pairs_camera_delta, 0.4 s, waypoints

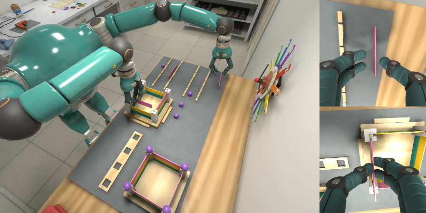R -98 -30 666, 6 56 83, 44 -76 48, 0, tips 0 -6 145, 12 7 146, -12 7 146. L 319 -184 861, 18 66 73, 90 18 -39, 22, tips 0 20 146, 12 -19 146, -12 -19 146. Camera 651, -3 -61 -79

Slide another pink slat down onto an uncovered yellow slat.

R: position x=+0 y=+0 z=+0 rotation rx=-0.1 ry=+0.3 rz=+0.4 thumb thumb_x=+0 thumb_y=+14 thumb_z=-7 index index_x=+0 index_y=-13 index_z=-6 middle middle_x=+0 middle_y=-11 middle_z=-5 | L: position x=+10 y=+9 z=+17 rotation rx=-0.4 ry=-1.9 rz=-3.8 grip=-1 thumb thumb_x=+0 thumb_y=+0 thumb_z=+0 index index_x=+0 index_y=+0 index_z=+0 middle middle_x=+0 middle_y=+0 middle_z=+0
